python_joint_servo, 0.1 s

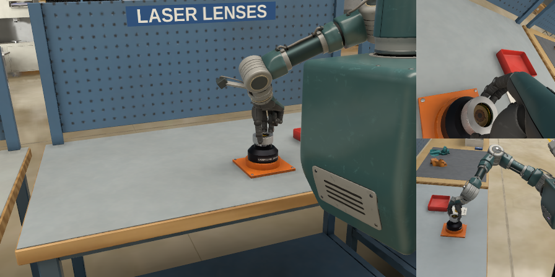R joints 114 32 -125 101 74 -85 123, 575 -166 97, -1 -1 -100, 58 -82 1, 51, tips 13 14 124, 23 81 125, 6 80 125, -10 41 57, -21 41 52. Torso joints 653. Base. Camera -269 458 432, 84 -44 -31, -48 -88 -4
arm.servo_j([1.997, 0.552, -2.179, 1.769, 1.293, -1.487, 2.144])
arm.gripper.move(0.051)
arm.move_thumb(0.013, 0.014, 0.124)
arm.move_index(0.023, 0.081, 0.125)
arm.move_middle(0.006, 0.080, 0.125)
arm.move_ring(-0.010, 0.041, 0.057)
arm.move_little(-0.021, 0.041, 0.052)
torso.move(0.653)
base.move(0.000, 0.000, 0.000)

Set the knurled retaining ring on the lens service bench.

arm.servo_j([2.008, 0.717, -2.169, 1.899, 1.102, -1.232, 1.731])
arm.gripper.move(0.036)
arm.move_thumb(0.018, 0.036, 0.120)
arm.move_index(0.023, 0.069, 0.124)
arm.move_middle(0.006, 0.068, 0.123)
arm.move_ring(-0.010, 0.043, 0.056)
arm.move_little(-0.021, 0.041, 0.051)
